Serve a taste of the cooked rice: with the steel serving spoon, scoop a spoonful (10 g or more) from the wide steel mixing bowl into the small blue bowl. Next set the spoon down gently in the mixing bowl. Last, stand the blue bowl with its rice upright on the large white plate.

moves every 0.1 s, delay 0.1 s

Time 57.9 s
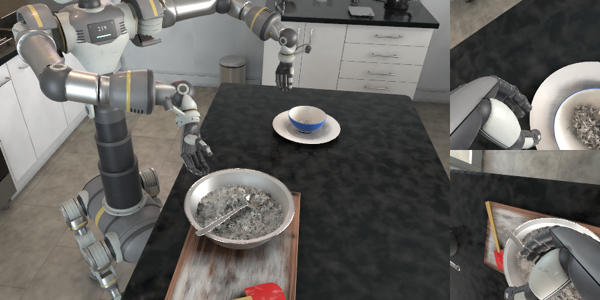C535 R488652459562518424461591490046t512510604i518568605m504568605r489569602l477570592e396612490 L566682626508582443507443418026t512481604i518441605m503442605r489441602l477439592e499608669

done
